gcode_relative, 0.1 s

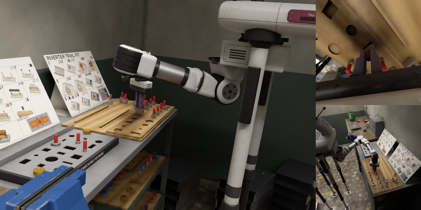R 651 -121 928, 0 -1 -100, 94 -35 1, 11. Camera -31 1107 1294, 42 -87 -25, -89 -45 9

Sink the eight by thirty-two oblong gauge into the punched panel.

G91 G1 X-2.7 Y12.3 Z15.0 A0.0 B0.0 C0.0 S0.4
